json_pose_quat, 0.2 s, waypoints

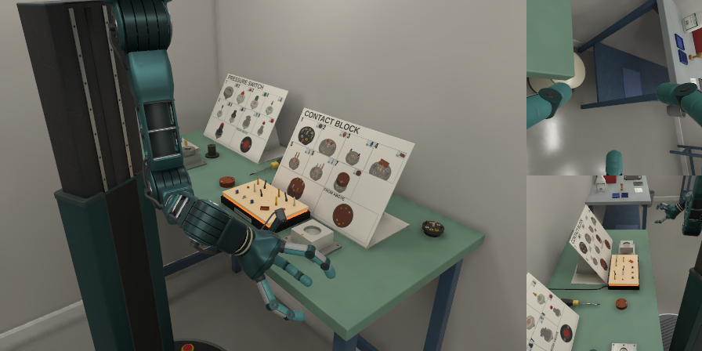R 505 -100 125, 81 19 -56, 47 -78 41, 91, tips 0 -55 153, 47 27 153, -47 27 153. Base. Camera 709 -674 650, -42 80 -43, 89 46 -1
{"arm": {"position": [0.505, -0.100, 0.125], "rotation": [0.068, 0.821, 0.324, 0.466], "gripper": 0.091, "thumb": [0.000, -0.055, 0.153], "index": [0.047, 0.027, 0.153], "middle": [-0.047, 0.027, 0.153]}, "base": [0.000, 0.000, 0.000]}

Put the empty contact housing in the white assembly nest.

{"arm": {"rotation": [0.066, 0.823, 0.323, 0.463], "gripper": 0.093}, "base": [0.077, 0.009, 0.250]}
